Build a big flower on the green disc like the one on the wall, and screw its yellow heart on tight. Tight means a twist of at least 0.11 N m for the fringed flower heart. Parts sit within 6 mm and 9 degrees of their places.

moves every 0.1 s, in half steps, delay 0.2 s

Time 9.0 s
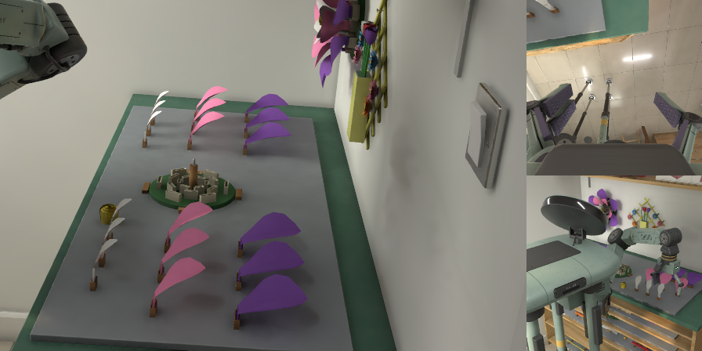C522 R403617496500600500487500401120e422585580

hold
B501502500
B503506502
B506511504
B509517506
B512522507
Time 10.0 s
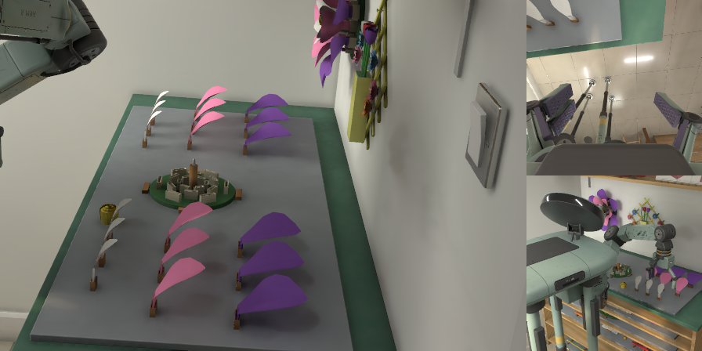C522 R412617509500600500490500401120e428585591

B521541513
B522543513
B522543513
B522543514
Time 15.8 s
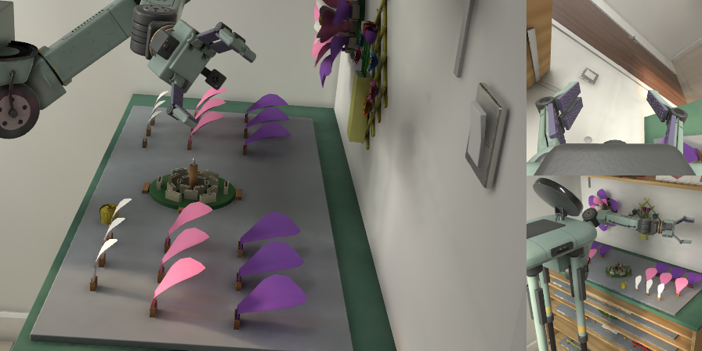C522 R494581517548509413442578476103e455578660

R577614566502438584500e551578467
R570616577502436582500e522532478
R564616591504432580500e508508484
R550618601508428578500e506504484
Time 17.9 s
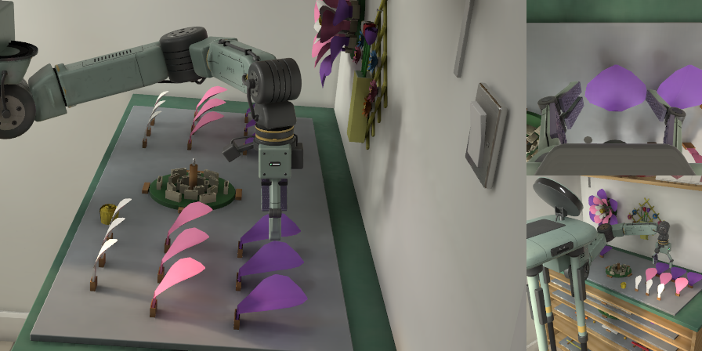C522 R519653571508600501501501400100e472605649

R500498500
R500496500
R500494500
hold
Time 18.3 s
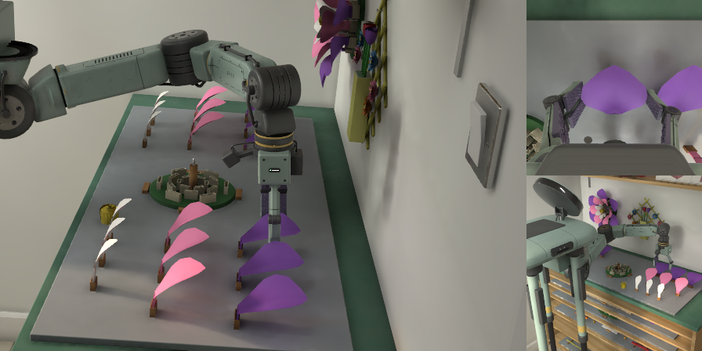C522 R519655570508600501501501400094e472606649

R500498500
hold
hold
R500500500500500500505
hold
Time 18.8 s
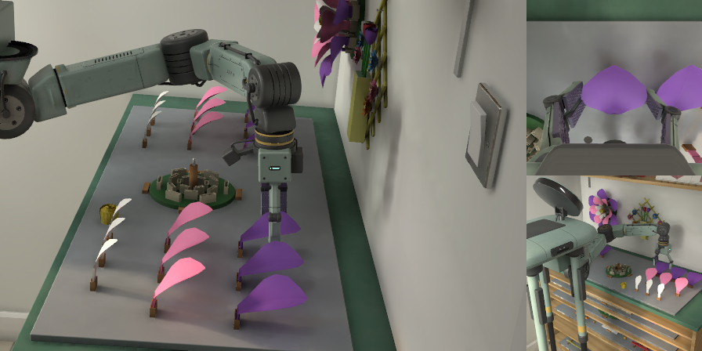C522 R519654570508600501501501400094e472606649

hold
hold
R500502500
R500506500
R500508500500500500494
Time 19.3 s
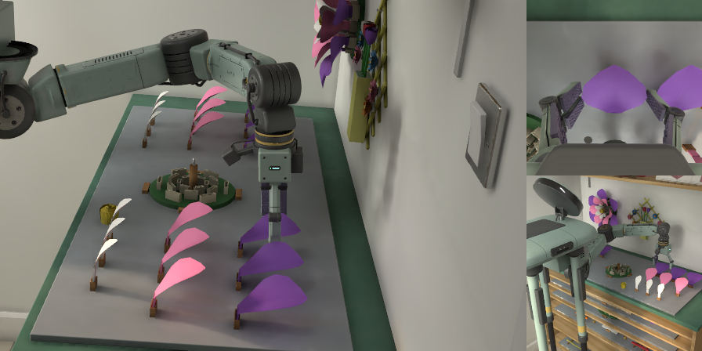C522 R519654570508600501501501400099e472606649

R500502500
hold
R500496500
R500496500
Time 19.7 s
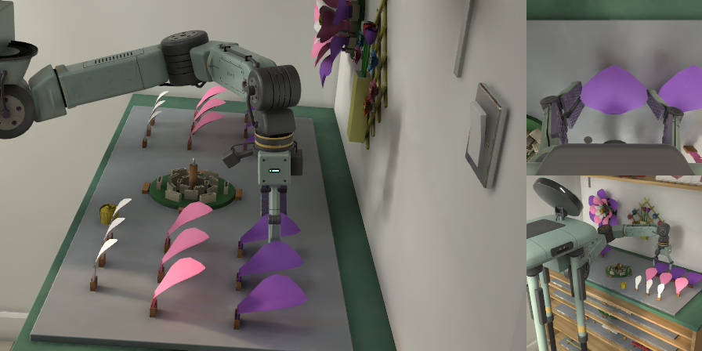C522 R519655570508600501501501400094e472606649

R500496500
R500496500
hold
hold
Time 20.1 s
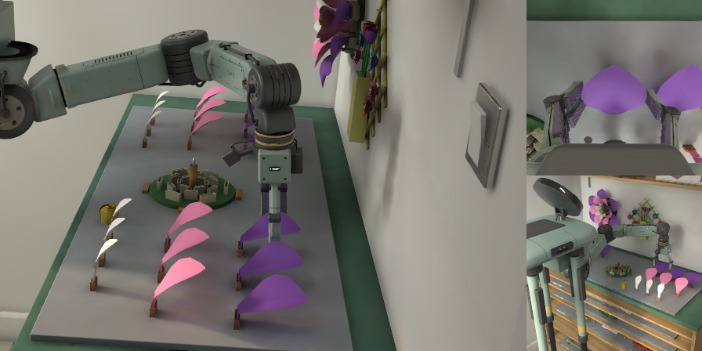C522 R519654570508600501501501400093e472606649

hold
R500498500
R500496500
hold
hold
